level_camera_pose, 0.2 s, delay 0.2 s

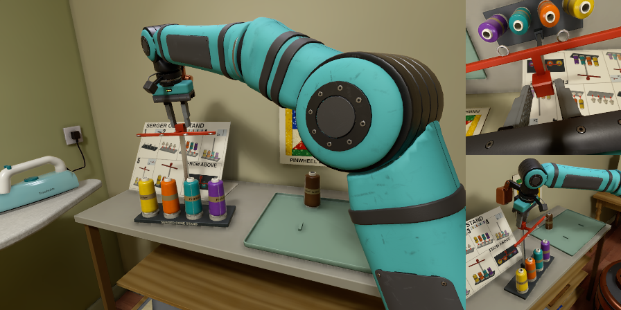R -164 86 752, 6 97 25, -98 0 21, 34. Camera 379, -2 25 97, 100 6 0
R459522438506597525402500521034

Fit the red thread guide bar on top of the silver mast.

R461509435
